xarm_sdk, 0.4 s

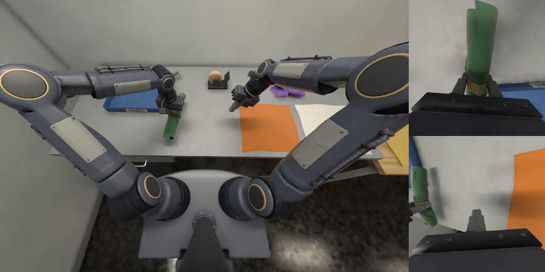R 448 -133 964, 0 43 -90, -1 -90 -43, 0. L 440 149 926, 0 0 -100, 18 98 0, 42. Base. Head 0 63. Camera 37 0 1489, 45 0 -89, 0 -100 0
right.set_servo_cartesian([447.5, -133.4, 964.4, -154.8, 0.0, -0.3])
right.set_gripper_position(0)
left.set_servo_cartesian([439.9, 148.9, 926.5, 179.9, -0.3, 169.6])
left.set_gripper_position(324)
base.move(0.0, 0.0, 0.0)
head.move(-0.1, 63.0)

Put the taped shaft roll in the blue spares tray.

right.set_servo_cartesian([447.3, -133.5, 964.4, -154.7, 0.0, -0.4])
left.set_servo_cartesian([453.3, 170.1, 940.5, 179.8, 0.1, 159.7])
left.set_gripper_position(250)
base.move(0.1, 0.0, 0.0)
